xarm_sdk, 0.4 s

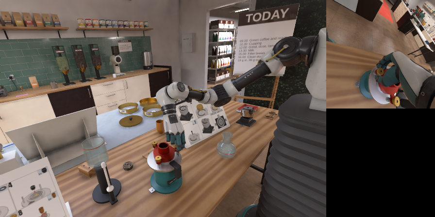R 469 -401 982, 0 0 -100, 44 90 0, 23, tips 15 30 124, 24 66 125, 6 69 126, -10 40 66, -21 39 60. Base. Camera 851 2 1380, -57 -73 -37, -77 64 -7
arm.set_servo_cartesian([468.9, -401.1, 982.3, -179.9, 0.3, 153.8])
arm.set_gripper_position(201)
arm.move_thumb(15.2, 30.2, 124.0)
arm.move_index(23.8, 66.3, 125.4)
arm.move_middle(5.7, 69.4, 125.8)
arm.move_ring(-9.9, 40.3, 65.9)
arm.move_little(-21.0, 39.2, 59.6)
base.move(0.0, 0.0, 0.0)

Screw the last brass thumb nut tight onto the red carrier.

arm.set_servo_cartesian([470.8, -400.5, 983.0, -179.7, -0.4, 147.5])
arm.set_gripper_position(0)
arm.move_thumb(18.3, 59.4, 111.5)
arm.move_index(21.6, 49.9, 120.2)
arm.move_middle(5.7, 50.2, 118.2)
arm.move_ring(-9.9, 40.2, 60.8)
arm.move_little(-20.6, 39.2, 55.8)
base.move(0.0, -0.2, 0.0)
